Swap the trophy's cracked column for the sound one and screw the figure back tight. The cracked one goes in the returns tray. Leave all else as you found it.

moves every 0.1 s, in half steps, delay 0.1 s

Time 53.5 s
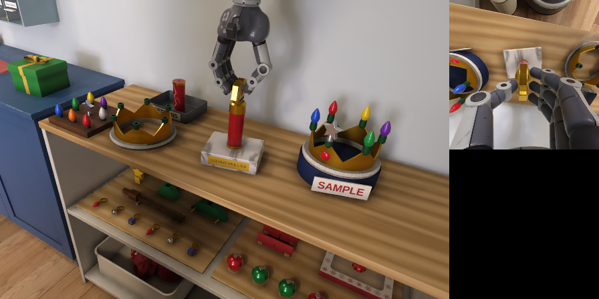C532 R511573436500600500408500539018t500477676i530517679m500519678r470519678e470459358

R500500500500542500500t500504498i500497499m500498499r500497499
R500502500500564500500t500513494i500492497m500492497r500491497e494496506
R500502500500578500500t500521490i500489495m500489495r500488495
R498500499500584500500t500519491i500491496m500490496
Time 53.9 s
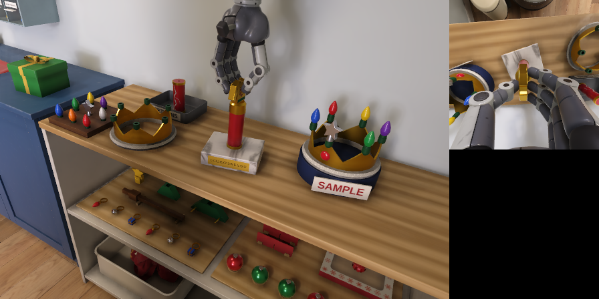C532 R511573436500600500424500565012t500480676i530514678m500515678r470517678e469458359

R497500501500584500500t500520491i500490496m500489496r500488495
R497500501500574500500t500522490i500489496r500487495
R497502501500562500500m500488496
R497504501499548502500r500486495
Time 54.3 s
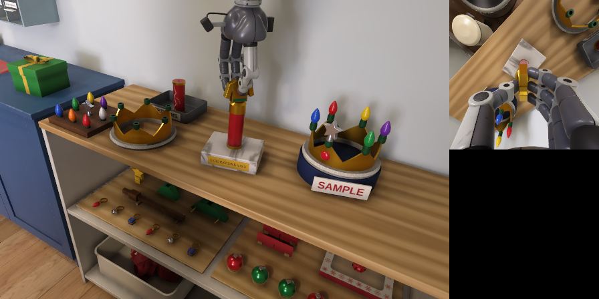C532 R511573436500600501475499597010t500481675i530513678m500514678r470516678e466456362

R495504501499540502500m500489496
R495504501500538500500
R495504501500536500500i500491496r500486495
R496504502499536502500e500504504
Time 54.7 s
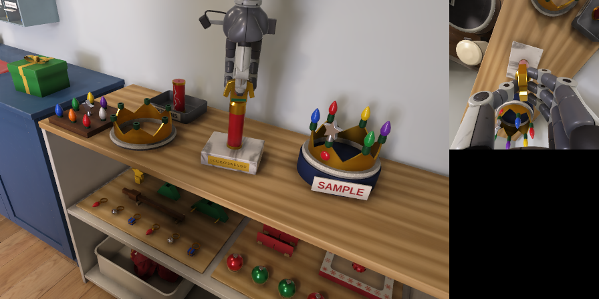C532 R512573435500600501509499600010t500481675i530512677m500514678r470517678e464455364

R495504504499534502500
R495504504499522502500
Ri500493497
hold
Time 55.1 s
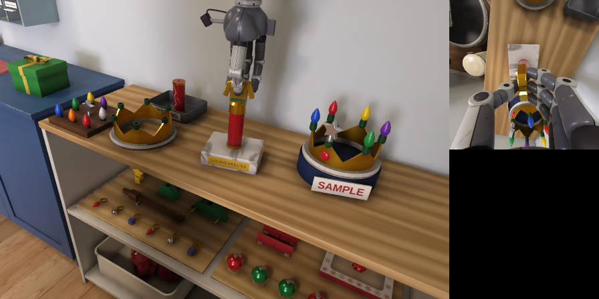C532 R512573435500600500530500595010t500481676i530511677m500514678r470518678e463456364

hold
R493502503502500501500t500511496i500497499m500495498r500492497
R493502503500496500500t500499500i500499500m500499500r500499500
R495500504499494502500t500498500i500501500m500501500r500501500
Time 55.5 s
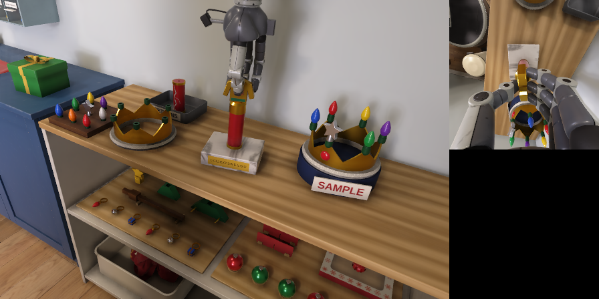C532 R512573435501600500529499596011t500480676i530511677m500515678r470518678e463455364

R495498504499494502500t500497500i500503500m500503500r500503500
R495488501t500497500i500504500m500504500r500505500
R497474501t500493500i500512500m500510500r500508500
R500452500502498501500t500483499i500520500m500517500r500515500
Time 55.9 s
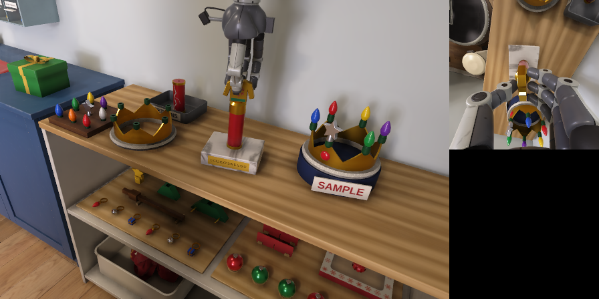C532 R511572436500600500526500597017t500476676i530514677m500517678r470520678e463455364

R499436497t500477500i500522501m500522501r500521500
R491432488499490502500i500523501m500522501r500520500
R478436478497480501500m500515500
R462450459500470500500i500510500
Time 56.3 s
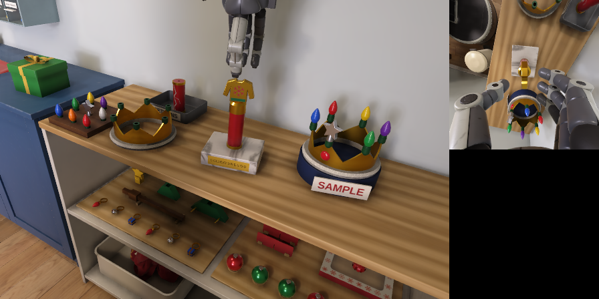C532 R509558434500600500520500598061t500456676i530539678m500541679r470542678e460448361

R450464444500460500500
R450474444499460502500
R458480454499466502500
R470488468497474501500
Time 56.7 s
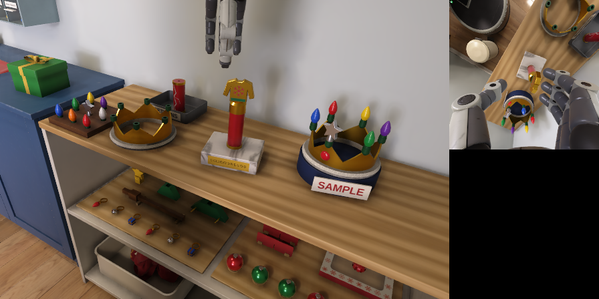C532 R499550423500600501492499600069t500453676i530545678m500546678r470546678e455434350

R482492480497484501500
R492496490499494502500
hold
hold
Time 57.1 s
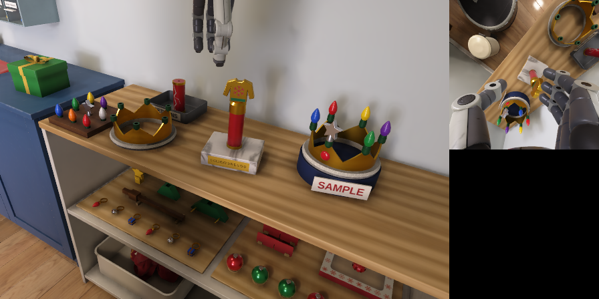C532 R496549419500600500482500598070t500453676i530546678m500546678r470546678e452430346

hold
hold
hold
hold
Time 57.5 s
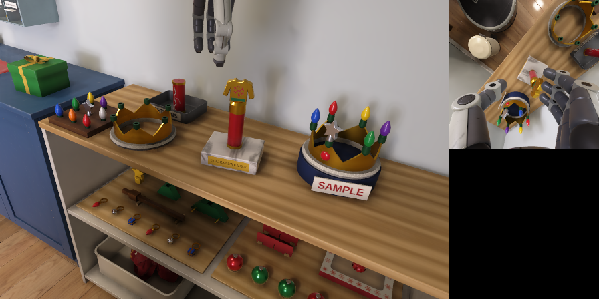C532 R496549419500600500482500598070t500453676i530546678m500546678r470546678e452430346

hold
hold
hold
hold
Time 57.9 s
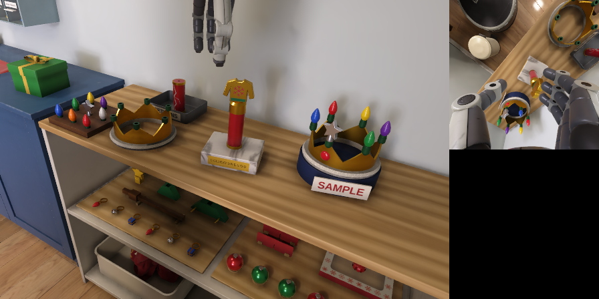C532 R496549419500600500482500598070t500453676i530546678m500546678r470546678e452430346

done
